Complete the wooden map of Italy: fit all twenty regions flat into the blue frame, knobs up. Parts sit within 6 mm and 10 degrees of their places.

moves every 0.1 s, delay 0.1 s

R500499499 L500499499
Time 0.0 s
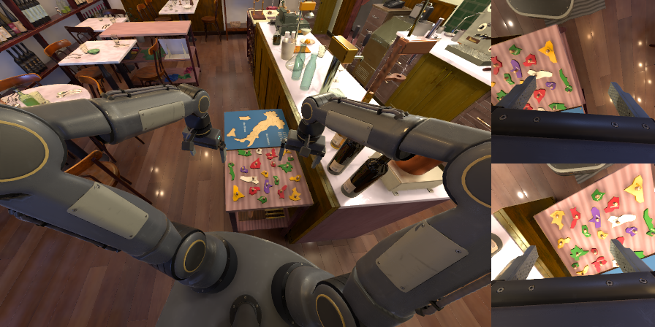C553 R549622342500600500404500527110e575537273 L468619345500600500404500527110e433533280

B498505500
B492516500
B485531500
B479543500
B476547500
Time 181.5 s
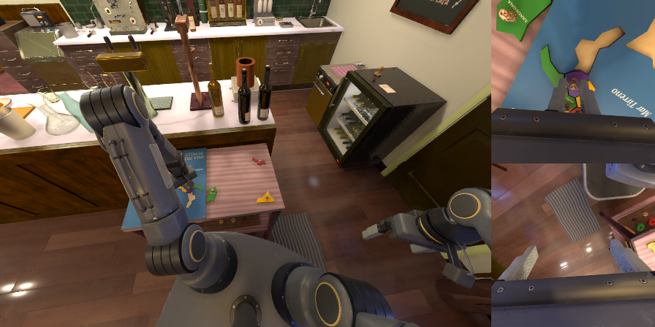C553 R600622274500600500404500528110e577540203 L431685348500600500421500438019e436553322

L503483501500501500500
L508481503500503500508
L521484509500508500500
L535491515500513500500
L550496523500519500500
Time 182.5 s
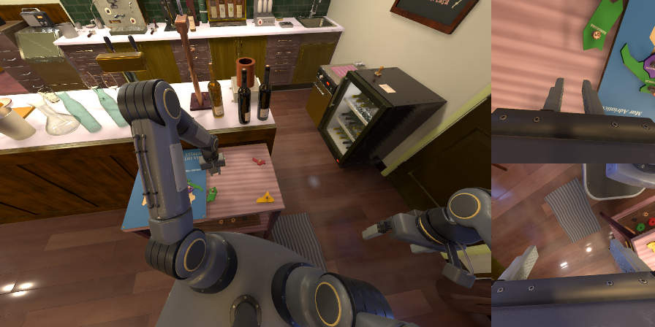C553 R600622274500600500404500528110e577540203 L467677365500600500402500481027e453551325

L563500529500524499500
L564499530500524500500
L564499530501524500500
L563499529501524499500
L560500528500523499500
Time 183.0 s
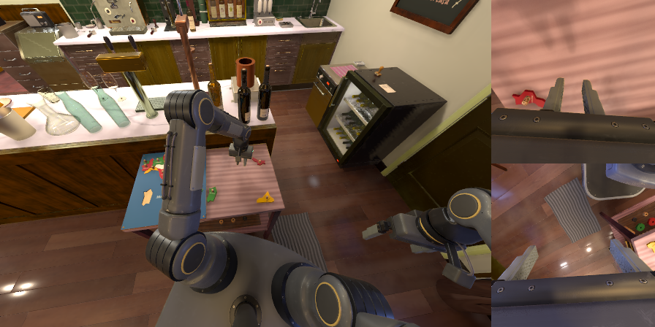C553 R600622274500600500404500528110e576540203 L499677381500600500403500523027e469560334

L555501525500520500500
L543505520501516500500
L528509513501511499500
L513510507
L505509503500502500500
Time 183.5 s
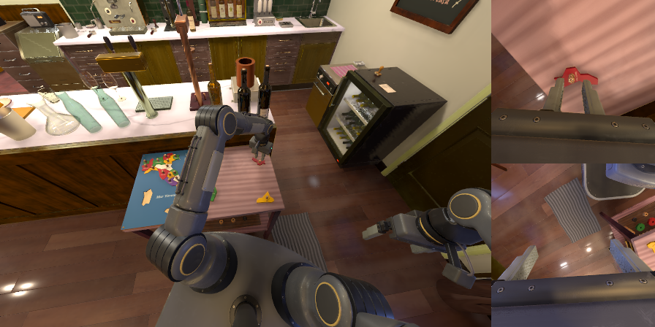C553 R599622274500600500404500528110e576540203 L521680391500600500413500550027e481575340

L500505501
hold
hold
hold
L499502499
L500505499
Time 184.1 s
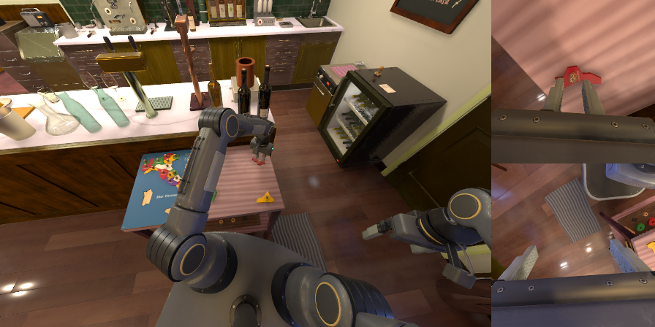C553 R599622274500600500404500528110e576540203 L522682391500600500414500551027e483577341

L499509499
L499510499
L499510499
L500507500
hold
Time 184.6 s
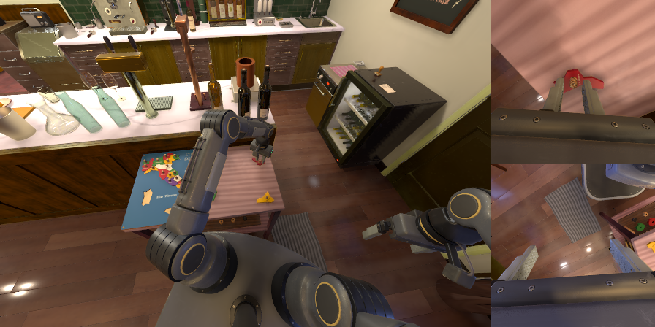C553 R599622274500600500404500528110e576540203 L522686391500600500414500551027e483580342

hold
L499499499
L499499499501500500479
hold
hold
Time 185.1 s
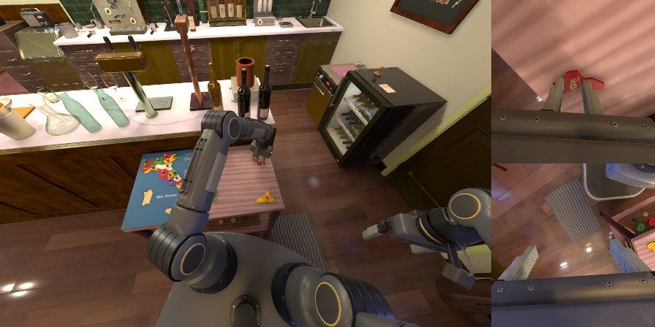C553 R599622274500600500404500528110e576540203 L522687391500600500414499551027e484580342

hold
hold
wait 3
L499493499
L499486499
L497477498500498499500
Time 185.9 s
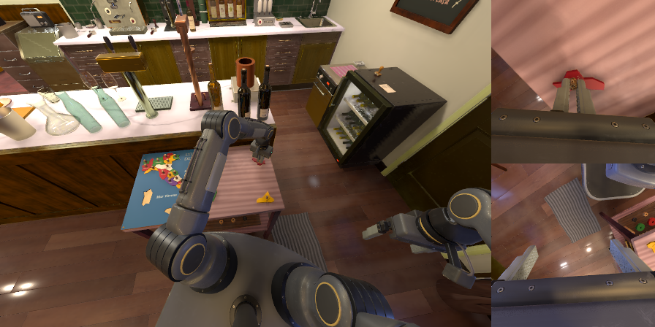C553 R599622274500600500404500528110e576540203 L522686391500600500414499551010e484580342

L492474495500495499500
L480477488500488500500e483475491
L468484479499480500500
L455491471499471500500
L446496466500466500500
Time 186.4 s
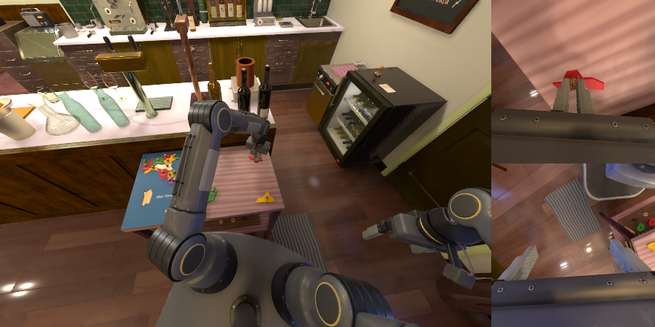C553 R599622274500600500404500528110e576540203 L515676387500600500407500536010e477568338

L442499464500463500500
L443500464499463500500
L442500463499463500500
L442499463500463500500
L442499463500463501500
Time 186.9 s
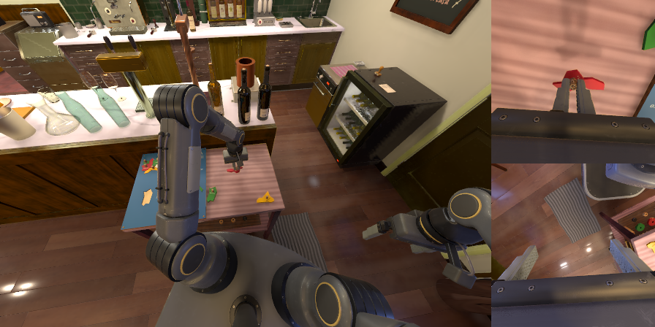C553 R600622274500600500404500528110e576540203 L487675369501600500403501474010e466553328

L443499464499463501500
L443500464499463500500
L441500463500463500500
L441500463500463500500
L444499464500464500500
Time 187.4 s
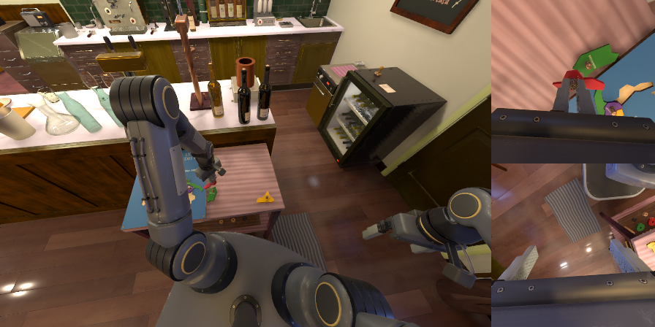C553 R600622274500600500404500528110e577540203 L458675351500600500439500420010e454545319

L451500469500468500500
L461503475500475501500
L475509484499484501500
L487514491499492500500
L495515497500497500500
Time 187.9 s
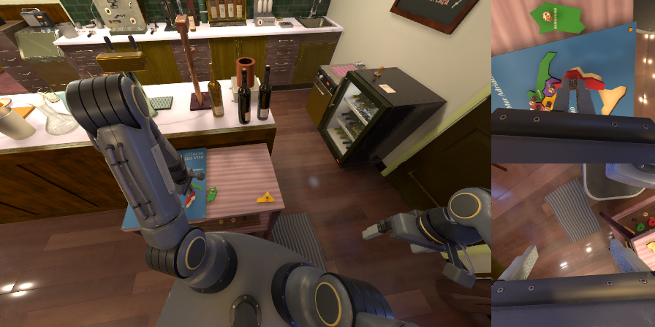C553 R600622274500600500404500528110e577540203 L436677337500600500485500401010e443544314

L499512499
hold
L501502500
L500500500
hold
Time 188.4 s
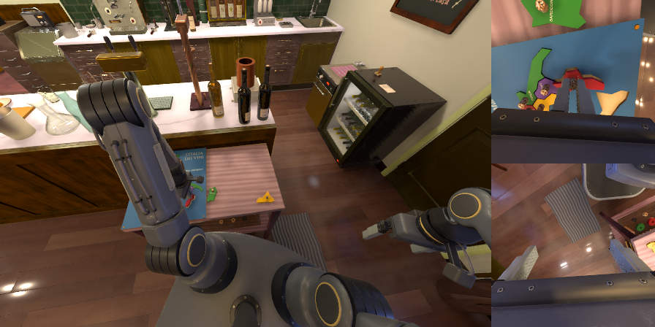C553 R600622274500600500404500528110e577540203 L435682336500600500488500401010e441547318

hold
L500500500
L500502500
L500503500
L500504499
L500504499
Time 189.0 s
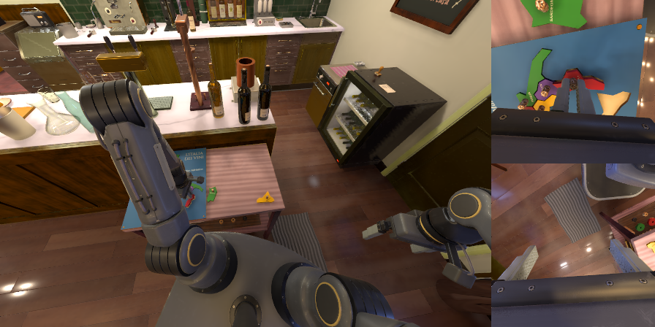C553 R600622274500600500404500528110e577540203 L435683336500600500488500401010e441548319

L500505499
hold
L500502500
hold
hold
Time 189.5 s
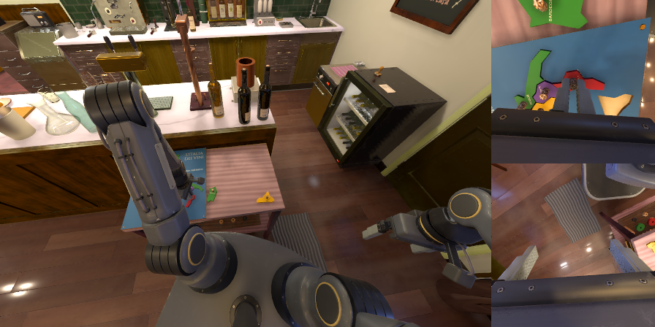C553 R600622274500600500404500528110e577540203 L435685336500600500488500401010e441550321

hold
L500500499500500500510
L500500499500500500509
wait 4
L500497499
L500492499
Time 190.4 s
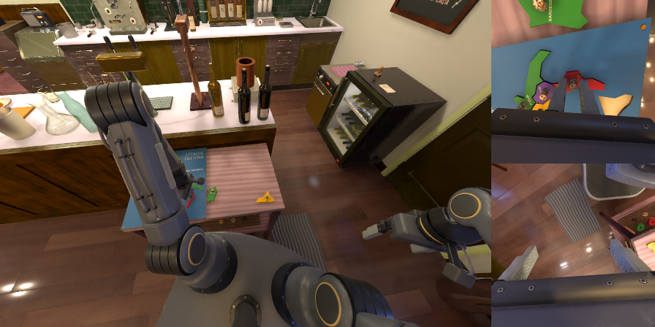C553 R600622274500600500404500528110e577540203 L435685336500600500488500401019e441550321

L501486499500501500500
L505481499500502500500
L514482500500506500508
L529487500500512500500
L543494500500517500500
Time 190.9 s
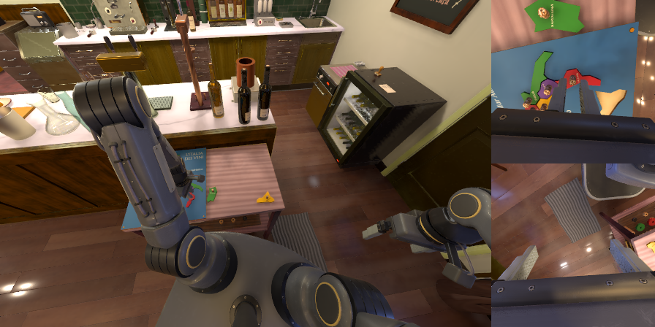C553 R600622274500600500404500528110e577540203 L437678336500600500484500401019e444545316

L556498499500522500500
L562499499500525500500
L566500499500527500500
L566500500500527500500
L565500500500526499500
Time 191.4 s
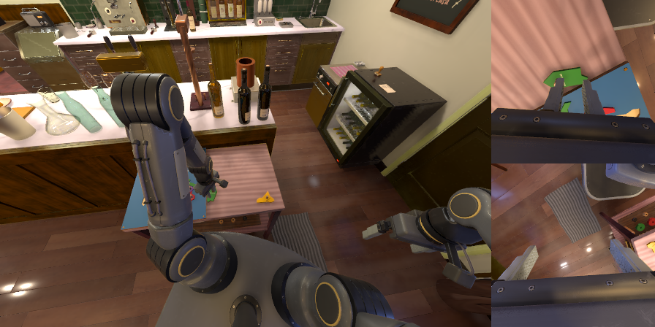C553 R600622274500600500404500528110e577540203 L465677336500600500448500415027e462543316

L566499499500527499500
L564499499500527499500
L565499499500527500500e532507497
L565500500500526500500e530509498
L563500500500526499500e529510498
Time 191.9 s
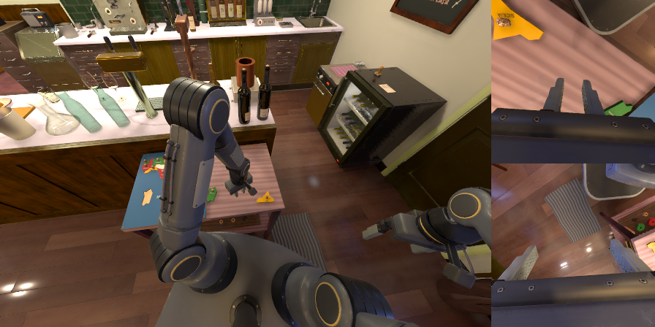C553 R600622274500600500404500528110e576540203 L498677336499600500415499448027e482545314

L561500500500525499500e528511499
L550502499500521499500
L536507499500515499500
L521511500500509499500
L509511500
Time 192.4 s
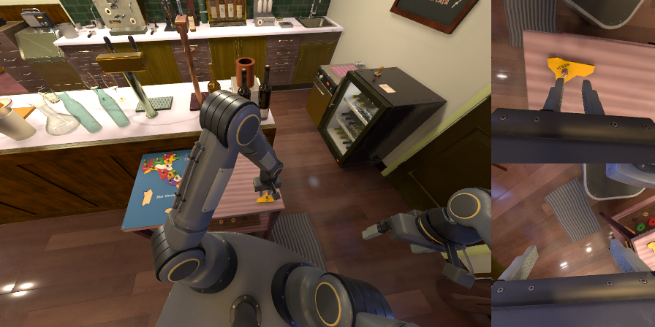C553 R599622274500600500404500528110e576540203 L525679336500600500401500484027e495551314

L502507500
hold
hold
hold
L499502499
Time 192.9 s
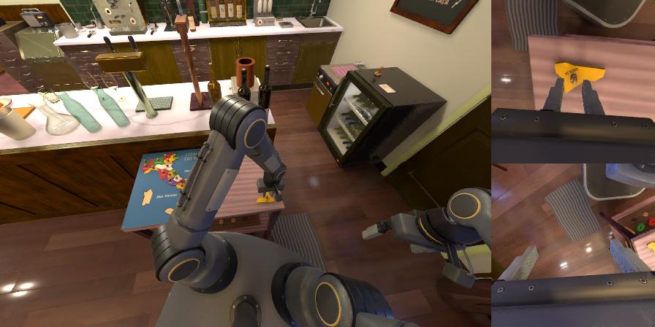C553 R599622274500600500404500528110e576540203 L528682337500600500401500487027e498554315

L499505499
L498509500
L498510500
L499509499
L500507499
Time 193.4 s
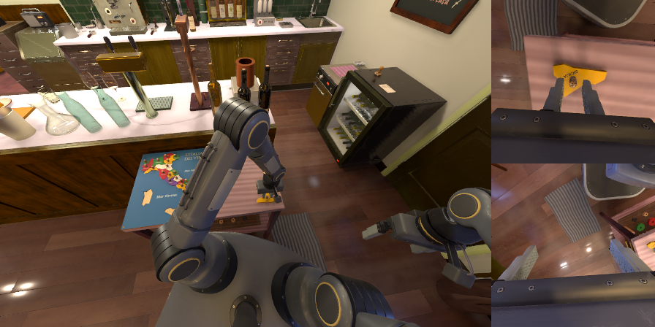C553 R599622274500600500404500528110e576540203 L528686337500600500401500487027e500556316

hold
hold
hold
L499499500500500500480
hold
L499500499
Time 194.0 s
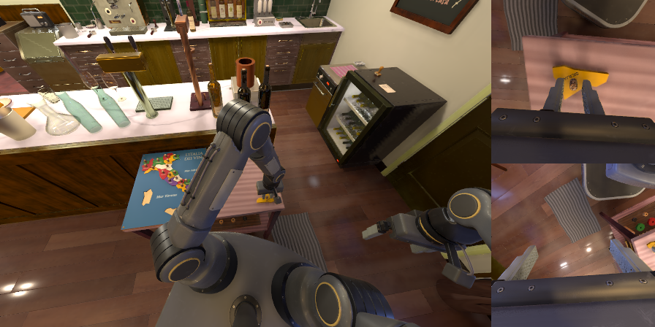C553 R599622274500600500404500528110e576540203 L528687337500600500401500487026e501558317

hold
hold
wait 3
L499493500
L498486500
L496478499500501500500
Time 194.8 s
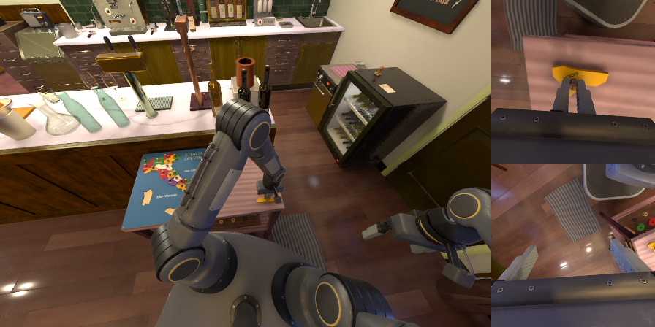C553 R599622274500600500404500528110e576540203 L528685337500600500401500487010e500557317

L490474497500502500500
L476476495500503500500
L460484493500505500500
L444492491500507500500
L436497489500509500500
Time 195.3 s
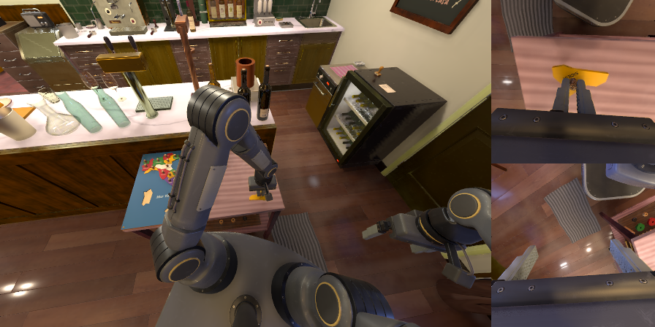C553 R599622274500600500404500528110e576540203 L516676335500600500400500493010e490548313

L429499488500509500500
L429500488500509500500
L428500487500509501500
L428499487500510501500
L429499488500510501500
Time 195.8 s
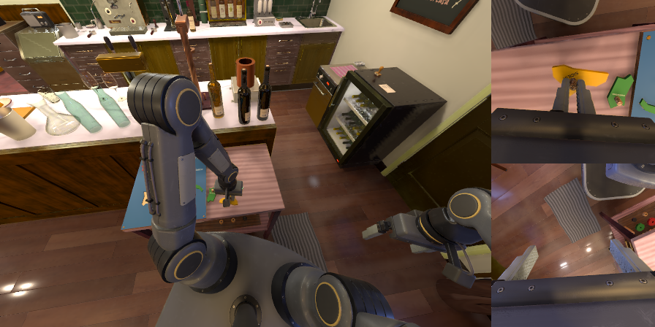C553 R600622274500600500404500528110e577540203 L481675329500600500400500509010e468542313

L428500488500509500500
L429500488500509500500
L430500488501509501500
L431499489500509501500
L433499489500509501500e460502476
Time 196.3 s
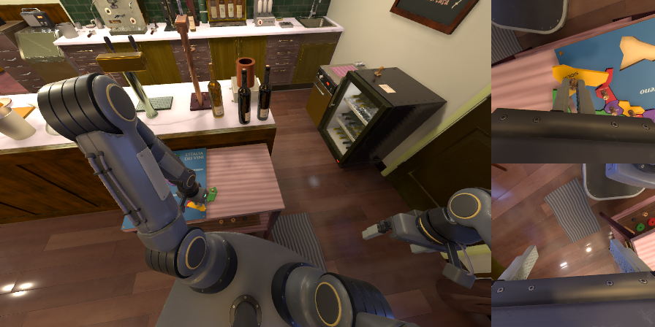C553 R600622274500600500404500528110e577540203 L446675322501600500403501525010e441540308

L439501491500508501500e469503480
L451504492500507501500e477505488
L466510495500505501500e481509501
L482515497e487512513
L494517499e492513519
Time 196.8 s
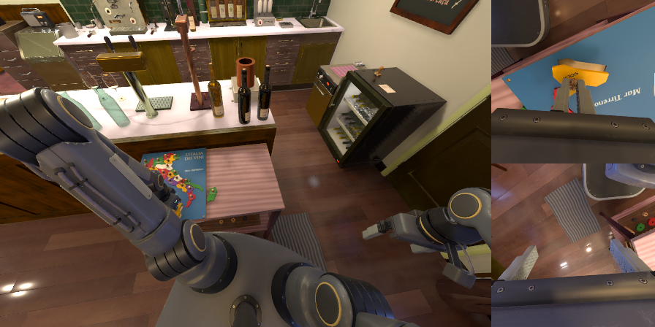C553 R600622274500600500404500528110e577540203 L422678318500600500407500536010e425543300

L498514500e496511517
L500508500e498507510
Le500502504
L500500499
hold
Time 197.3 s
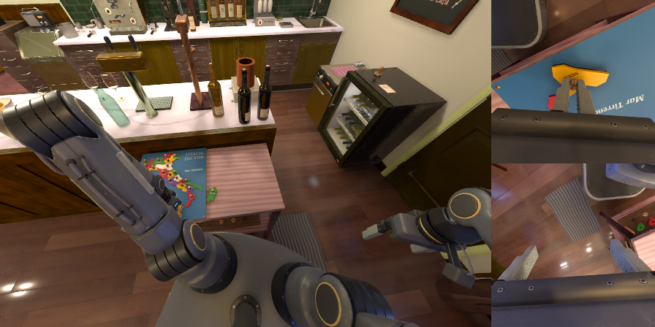C553 R600622274500600500404500528110e577540203 L421683318500600500407500537010e422547306

hold
L500501500
L500502500
L500503500
L500504500
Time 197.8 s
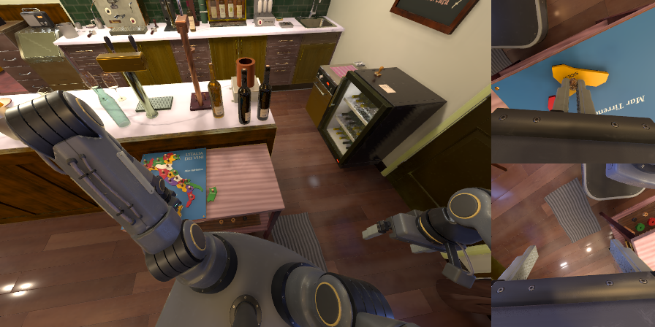C553 R600622274500600500404500528110e577540203 L420684318500600500407500536010e422548307

L500504499
hold
L500501499
hold
hold
